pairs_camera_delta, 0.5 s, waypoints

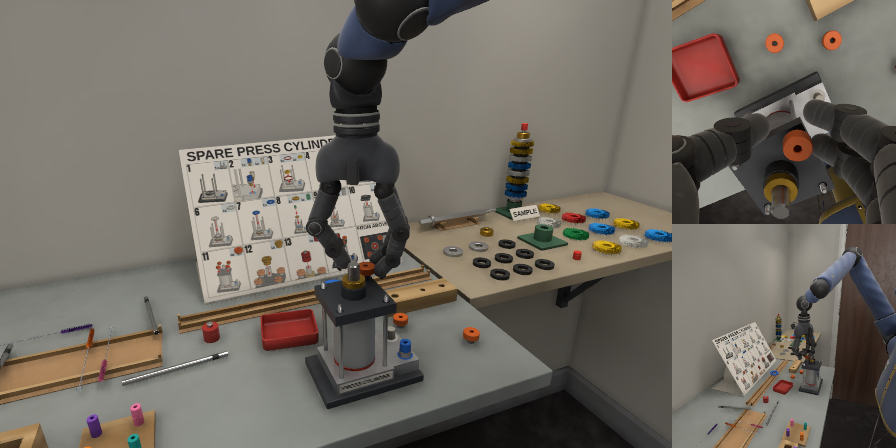R 32 48 630, 3 93 36, 98 3 -17, 29, tips 0 -23 176, 15 24 178, -15 33 179. Base. Camera 1234, -2 -93 -36

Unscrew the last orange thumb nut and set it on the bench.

position x=+20 y=+1 z=-6 rotation rx=+0.3 ry=-0.1 rz=+0.3 grip=-4 thumb thumb_x=+0 thumb_y=-3 thumb_z=+1 index index_x=+0 index_y=+0 index_z=+0 middle middle_x=+0 middle_y=-14 middle_z=-3 | base forward=+0 left=+0 turn_left=+0.1
